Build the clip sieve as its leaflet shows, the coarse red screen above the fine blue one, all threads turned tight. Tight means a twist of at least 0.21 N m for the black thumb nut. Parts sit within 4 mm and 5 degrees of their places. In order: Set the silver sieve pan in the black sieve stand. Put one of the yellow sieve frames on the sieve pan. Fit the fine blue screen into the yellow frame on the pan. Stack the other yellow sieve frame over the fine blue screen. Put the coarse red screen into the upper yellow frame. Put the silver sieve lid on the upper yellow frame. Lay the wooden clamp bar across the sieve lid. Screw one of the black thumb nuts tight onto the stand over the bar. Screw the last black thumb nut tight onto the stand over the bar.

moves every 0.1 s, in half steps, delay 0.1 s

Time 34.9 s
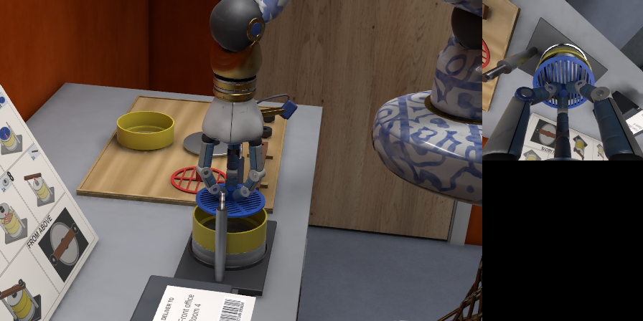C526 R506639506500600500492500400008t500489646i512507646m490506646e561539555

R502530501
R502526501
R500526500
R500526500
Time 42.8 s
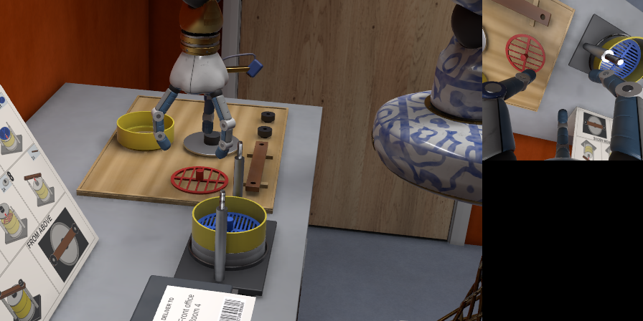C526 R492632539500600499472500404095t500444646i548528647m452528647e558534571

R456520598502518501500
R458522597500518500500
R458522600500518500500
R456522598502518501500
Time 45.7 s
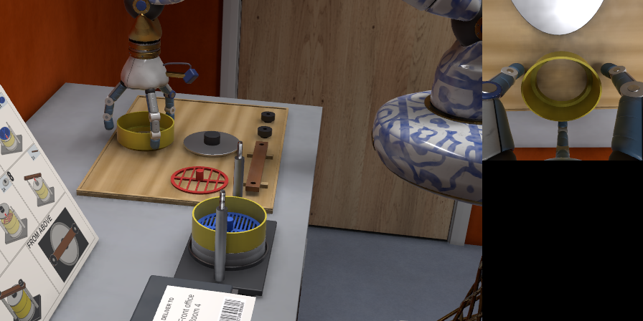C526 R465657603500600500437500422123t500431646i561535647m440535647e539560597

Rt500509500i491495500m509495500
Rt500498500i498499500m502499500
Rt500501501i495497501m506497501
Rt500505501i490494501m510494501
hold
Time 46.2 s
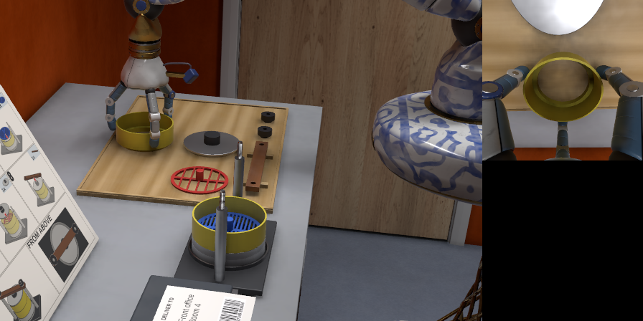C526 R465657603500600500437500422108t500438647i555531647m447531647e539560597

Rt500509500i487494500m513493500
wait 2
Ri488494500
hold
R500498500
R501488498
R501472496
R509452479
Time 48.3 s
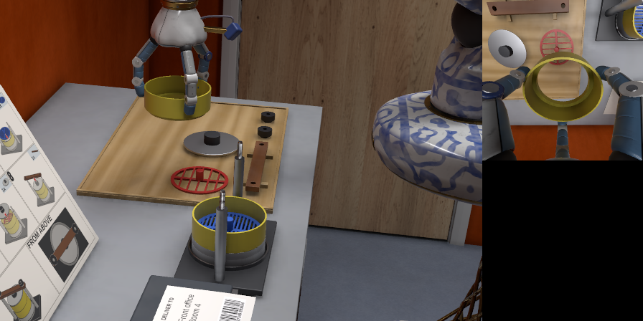C526 R485620556499600500437500422106t500439647i554530647m447530647e560532577

R541484405
R541492402
R541498402e516502454
R542500403
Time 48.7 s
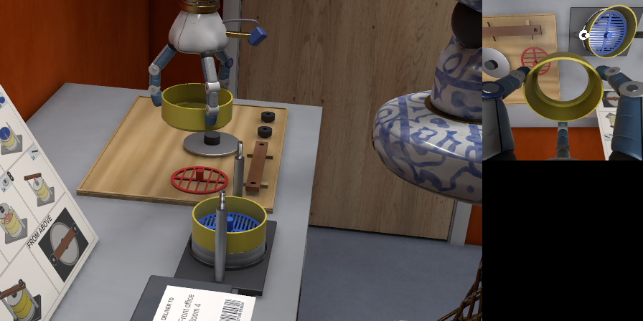C526 R493616535499600500437500422106t500439647i554530647m448531647e564530569

R542498403498498499500
R539498411
R536500421
R525500443
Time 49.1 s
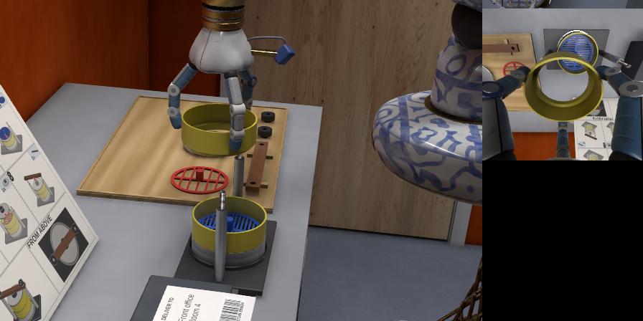C526 R502616514500600500438500422106t500439647i554530647m448531647e567531559

R515500466
R505500484
hold
hold
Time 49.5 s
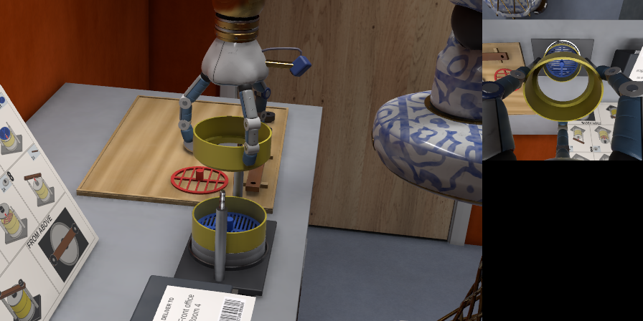C526 R506616505500600500438500422106t500439647i554530647m448531647e567533555

hold
hold
R500508503
R500520503
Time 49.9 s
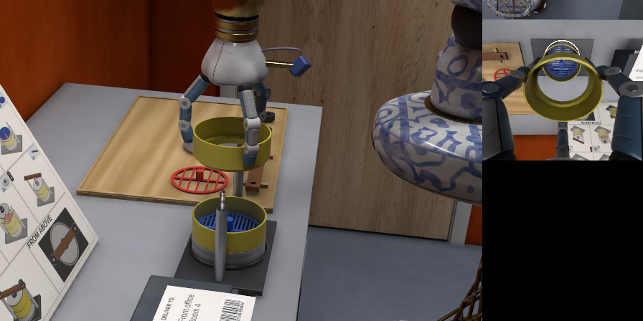C526 R506616505500600500438500422106t500439647i554530647m448531647e567533555

R502538504i486494500
R502554504
R502566504
R502572501
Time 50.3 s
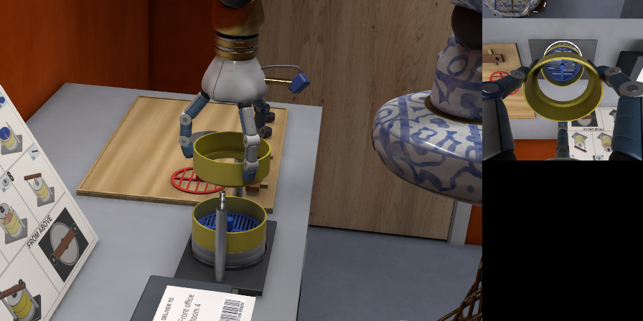C526 R506624506500600500438500422106t500439647i554531647m448531647e566535554

R502562501
R502544501
R500528500
R500520500
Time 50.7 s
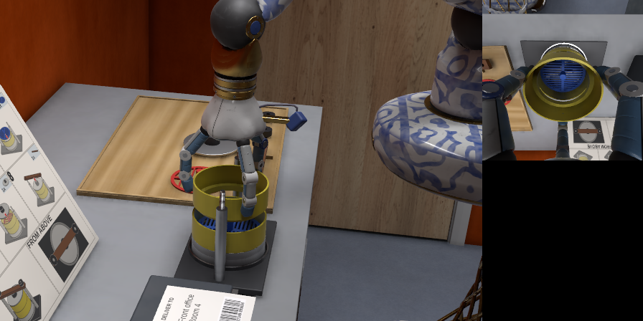C526 R507638506500600500438500422106t500439647i554531647m448531647e563539552

R500516500
R500512500
hold
hold
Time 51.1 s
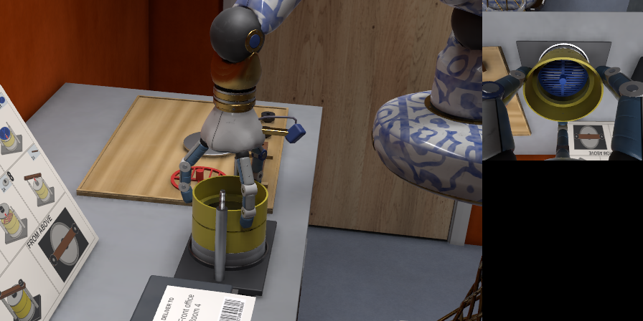C526 R506642506500600500438500422106t500439647i554531647m448531647e562540551

R502500501
hold
Rt500506500i490496500m509495500
Rt500502500i497499500m503498500
Rt500499500i501500500m499500500
Rt500499500i501500500m499501500
Rt500498500i502501500m499501500
Rt500497500i502501500m498501500
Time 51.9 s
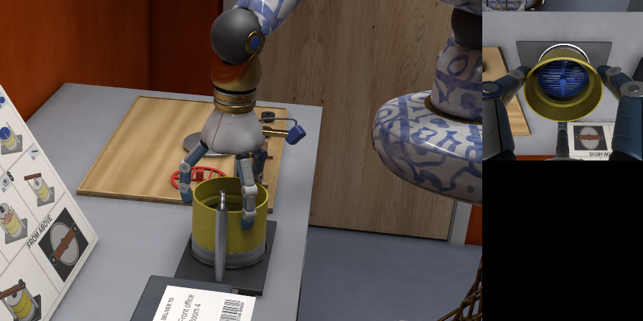C526 R507642506500600500438500422110t500437647i555532647m446531647e562540551

Rt500494500i505503500m495503500
Rt500494500
Ri503502500
hold
hold
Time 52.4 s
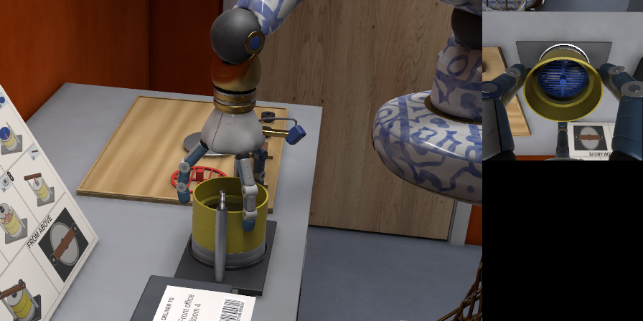C526 R507642506500600500438500422121t500431647i560534647m441534647e562540551

hold
R500498500
R500486500m499500500
R500470500t500504500i498499500m502499500
R500444500t500510500i493496500m507496500
R499422504t500512500i490494500m510494500
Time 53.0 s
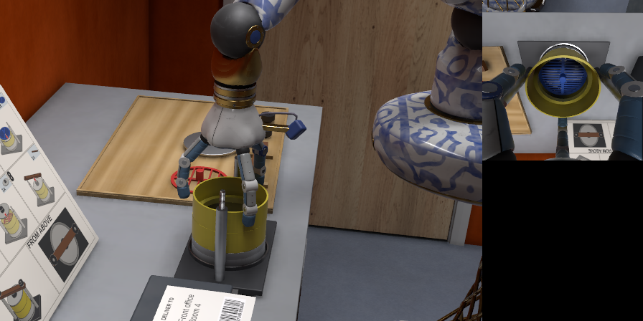C526 R507639506500600500438500422121t500431647i560534647m441534647e563539552

R495416522t500509500i490494500m510494500
R489424545t500506500i490494500m510494500
R482454573i490494500m510494500
R477486595t500504500i490494500m510494500
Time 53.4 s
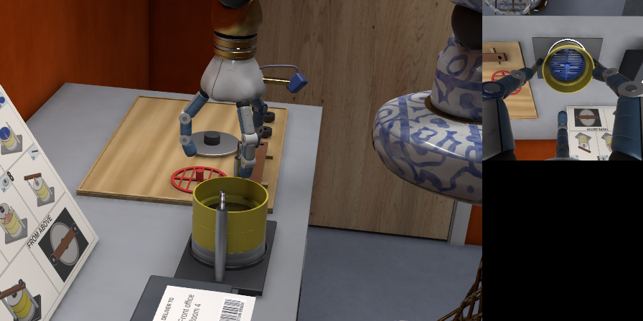C526 R505622511500600500438499422096t500443647i549528647m452528647e567532558

R474506605t500506500i490494500m510494500
R475516604502498501500t500508500i489494500m510494500
R478532598t500508500i489494500m511494500
R477546592t500511500i489494500m511494500
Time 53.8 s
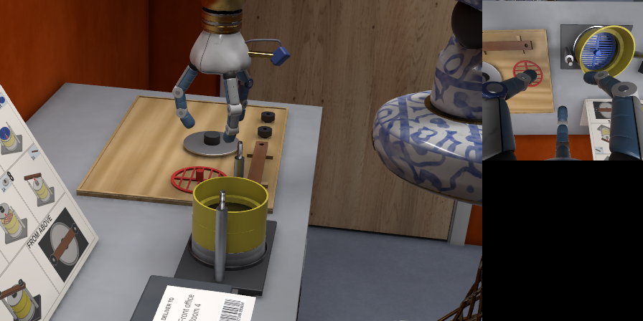C526 R500622533499600500438499421074t500450647i537521647m463521647e567527568

R479562583501498498500t500512500i489494500m511494500
R482570573t500512500i489494500m510494500
R486572566t500513500i495497500m505497500
R488564557t500513500i495497500m505497500
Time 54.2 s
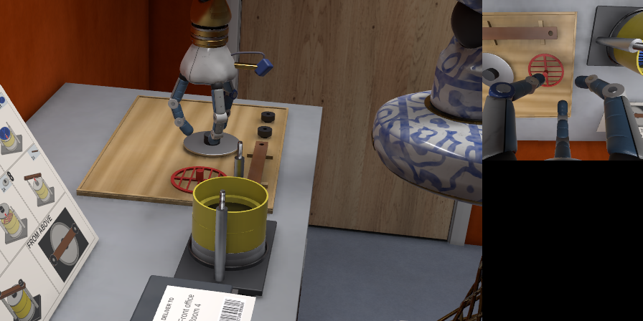C526 R496635551500600500439500421047t500463647i525514647m475514647e562530575

R490548541t500502499i497498499m503498499
R494528523t500504498i491495497m508495497
R498512512t500504500i499500500m501500500
Rt500506499i497499499m503498499
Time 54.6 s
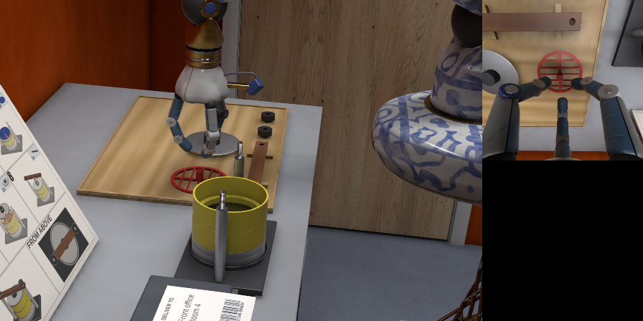C526 R494646561500600500439500421033t500471646i519511646m481511646e557534578

Rt500507499i495497498m505497498
Rt500501501i502501501m498501501
R500500500t500500501
R499506502
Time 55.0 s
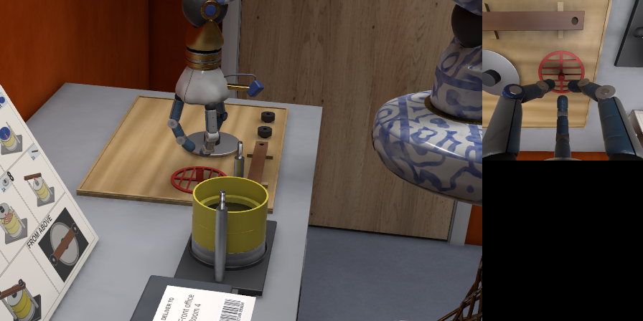C526 R494646561500600500439500421021t500479645i515509645m485509645e557534578

R499514502
R497528503
R497538503
R499540502
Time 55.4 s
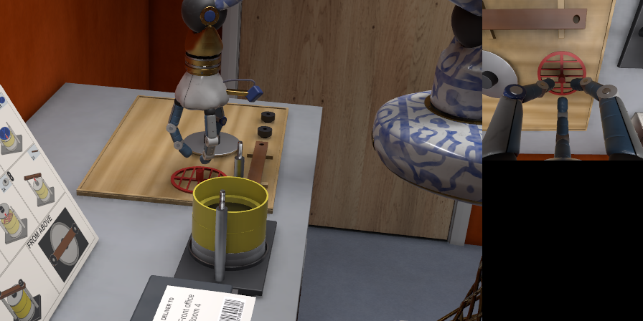C526 R493650562500600500439500421029t500477647i519511647m481511647e555536578

R499538502499498502500
R502530501
R500518500e493510492
R500508500
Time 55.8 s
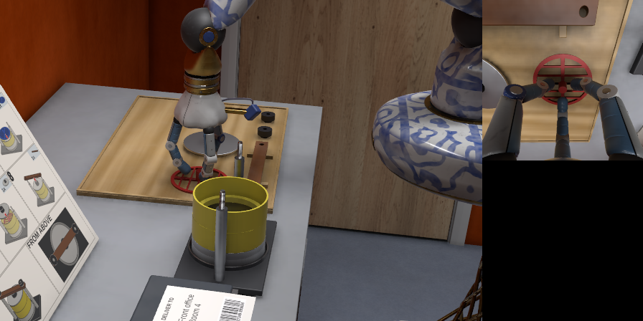C526 R493658562500600500440500420029t500477647i519511647m481511647e552540578

R500502500500500500500
hold
Rt500503500i497498500m503498500
Rt500505500i496497500m505497500
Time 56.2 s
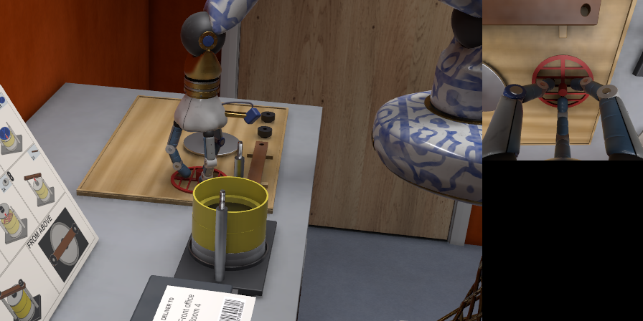C526 R493659562500600500440500420029t500477647i519511647m481511647e551541577

Rt500505500i495497500
Rt500505500i495497500m505497500
Rt500505500i495497500m505497500
Rt500505500i495497500m505497500
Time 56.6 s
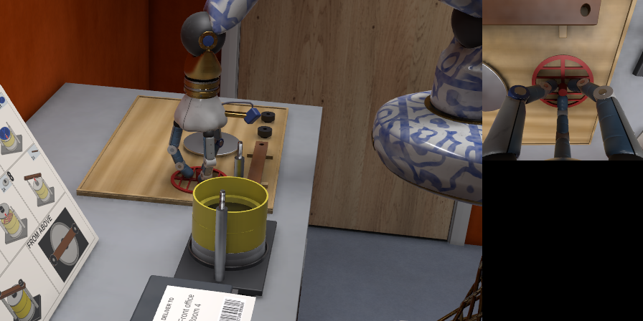C526 R493659562500600500440500420018t500483647i515508647m485508647e551541577

Rt500505500i495497500m505497500
Rt500501500i499500500m505497500
Rt500503498i495497497m505497497
Rt500508495i489494493m511494493
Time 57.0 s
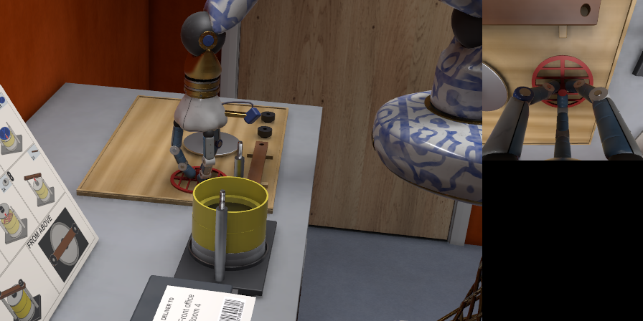C526 R493659562500600500440500420011t500486647i512507648m489506648e551541577

Rt500510495i486492492m512493492
Ri487493493
Ri488493493m511494493
hold
hold
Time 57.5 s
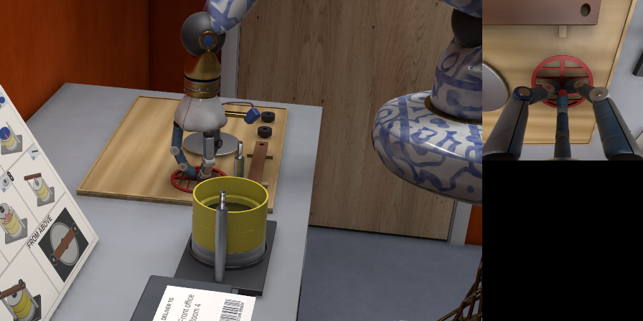C526 R493659562500600500440500420009t500487646i511506647m490505647e551541577

R501488498
R501472498
R503448493
R504426485
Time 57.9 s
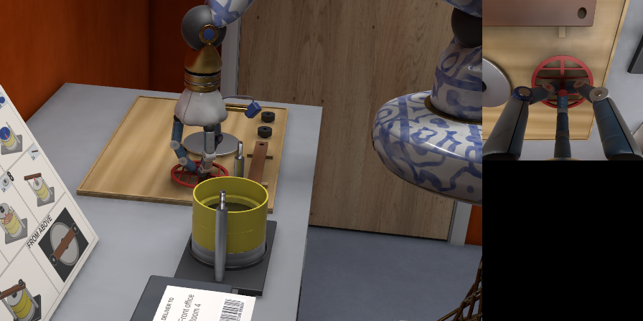C526 R493655562500600500440500420009t500487646i511506647m490505646e553539577

R507412472
R510406462500502500500t500510495m512493493
R511406455t500511495i486491492m513492492
R512412448t500512494i484491490m515492491
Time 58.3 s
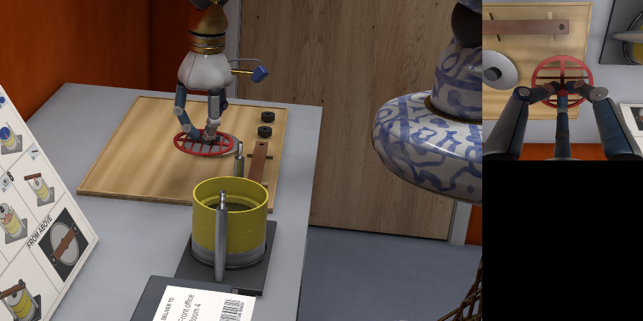C526 R495635555499600500439499421009t500487646i511506647m490505646e561531576

R516424433500502497500t500513493i484490489m516491490
R519440420i484490490
R520464411
R522480402
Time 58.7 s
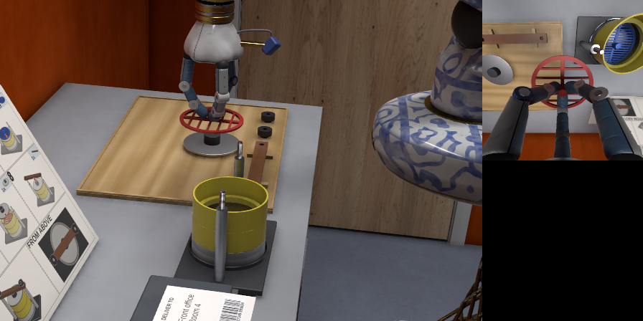C526 R498620539500600500438500421008t500487646i511506646m490505646e567526572

R523492398500502500500
R524498401
R523500408
R520502418
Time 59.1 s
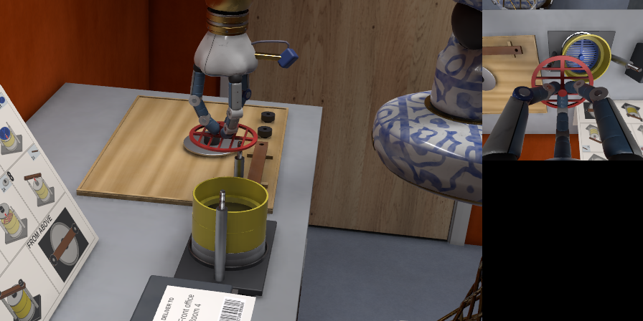C526 R504618517500600500438500422008t500487646i511506646m490506646e567529562

R514500442
R508500465
R504500485
hold
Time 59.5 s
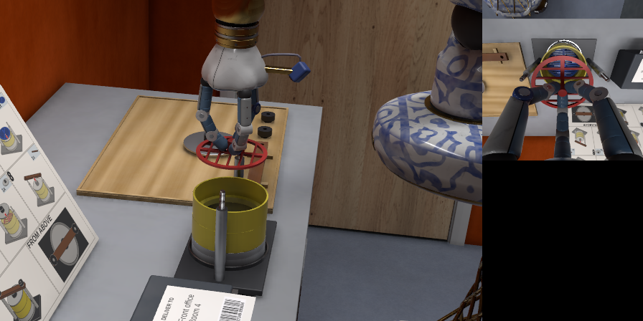C526 R506619506500600500438500422008t500487646i511506646m490506646e567533555

hold
hold
hold
R500508500500502500500
R500520500
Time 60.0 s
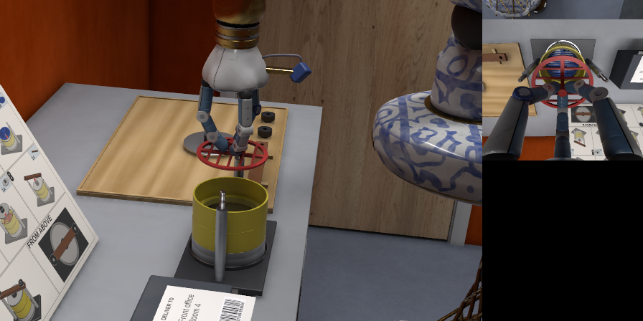C526 R506619506500600500437500422008t500487646i511506646m490506646e567533555

R500538500
R500552500
R500554500500502500500
R500546500
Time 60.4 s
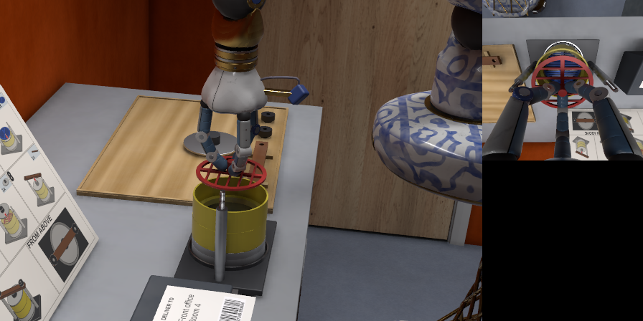C526 R506628505500600500437500423008t500487646i511506646m490506646e565535554

R502534501
R500526500
R500524500
R500524500
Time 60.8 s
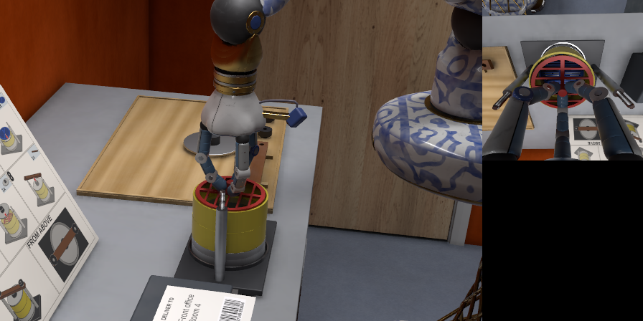C526 R506636505500600500436500423008t500487646i511506646m490506646e563538553

R500522500
R502522501
R502520501
R500516500
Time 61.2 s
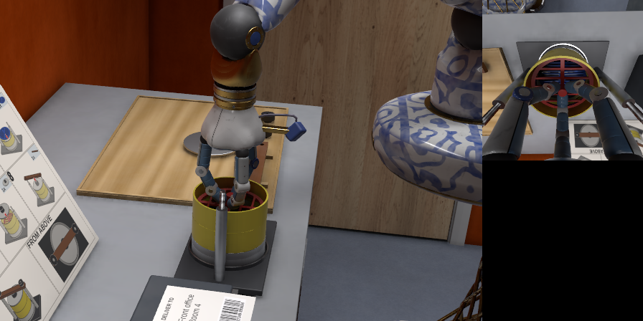C526 R507641505500600500436500423008t500487646i511506646m490506646e562540552

hold
R500502500
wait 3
Rt500508496i490493494m510494494
Rt500502499i497498499m503498499
Rt500499500i501500500m499500500
Rt500499500i501501500m499501500
Rt500498500i502501500m498501500
